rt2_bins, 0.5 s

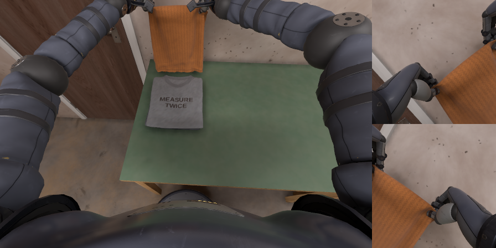R 852 -65 1177, 59 15 -79, 78 14 61, 1, tips 20 37 125, 20 55 127, 3 50 127, -13 47 121, -28 49 109. L 862 145 1176, 59 -20 -79, -76 20 -62, 1, tips 14 -35 125, 21 -52 126, 1 -51 127, -13 -47 122, -27 -49 110. Base. Head 0 60. Camera 118 0 1491, 50 0 -87, 0 -100 0

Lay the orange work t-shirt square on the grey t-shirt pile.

0 101 129 123 128 128 128 255 128 128 128 128 128 128 128 128 128 128 128 128 128 128 128 101 129 122 128 128 128 255 128 128 128 128 128 128 128 128 128 128 128 128 128 128 128 128 128 128 128 128
